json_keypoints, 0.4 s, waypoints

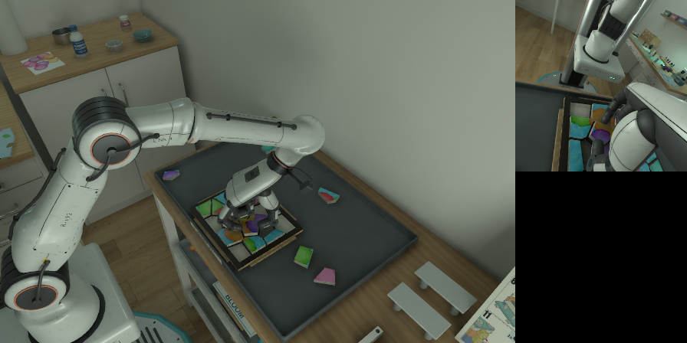R 523 -86 29, -4 -6 -100, -88 48 0, 21, tips 24 38 155, 24 96 157, 9 64 89, -15 61 79, -31 59 72. Base. Camera 194 -623 807, 41 61 -68, 82 -58 -3
{"arm": {"points": [527.3, -78.4, 148.6, 540.9, -95.7, 28.9, 505.0, -76.2, 29.0], "thumb": [24.1, 37.7, 154.6], "index": [24.0, 95.5, 156.5], "middle": [9.2, 64.2, 89.4], "ring": [-14.6, 60.9, 79.3], "little": [-31.2, 59.1, 71.7]}, "base": [0.0, 0.0, 0.000]}

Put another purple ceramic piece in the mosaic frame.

{"arm": {"points": [527.4, -78.8, 143.6, 534.3, -92.5, 23.9, 511.9, -80.3, 23.9], "thumb": [24.0, 41.2, 154.1], "index": [24.5, 92.0, 156.0], "middle": [9.2, 64.3, 89.4], "ring": [-15.0, 61.4, 78.9], "little": [-30.5, 59.0, 71.7]}, "base": [-0.1, 0.0, 0.000]}
